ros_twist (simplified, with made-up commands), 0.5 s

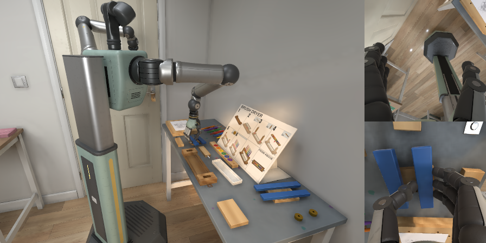R 396 -253 34, 0 0 -100, -87 49 0, 23, tips 0 -21 145, 23 19 146, 0 19 146, -23 20 146. L 398 278 394, 0 0 -100, 0 -100 0, 126, tips 0 76 145, 23 -74 147, 0 -74 147, -23 -74 147. Base. Camera -527 -842 575, 75 55 -36, 60 -80 1

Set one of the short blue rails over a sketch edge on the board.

right_twist: {linear: {x: 0.035, y: 0.048, z: 0.114}, angular: {x: 0.01, y: 0.00, z: -0.37}}
right_gripper: {position: 0.008}
right_thumb: {thumb_x: 0.000, thumb_y: 0.000, thumb_z: 0.000}
right_index: {index_x: 0.000, index_y: 0.000, index_z: 0.000}
right_middle: {middle_x: 0.000, middle_y: 0.000, middle_z: 0.000}
right_ring: {ring_x: 0.000, ring_y: 0.000, ring_z: 0.000}
left_twist: {linear: {x: 0.000, y: -0.001, z: 0.000}, angular: {x: 0.00, y: 0.00, z: 0.00}}
left_gripper: {position: 0.126}
left_thumb: {thumb_x: 0.000, thumb_y: 0.000, thumb_z: 0.000}
left_index: {index_x: 0.000, index_y: 0.000, index_z: 0.000}
left_middle: {middle_x: 0.000, middle_y: 0.000, middle_z: 0.000}
left_ring: {ring_x: 0.000, ring_y: 0.000, ring_z: 0.000}
cmd_vel: {linear: {x: 0.000, y: 0.000}, angular: {z: 0.000}}
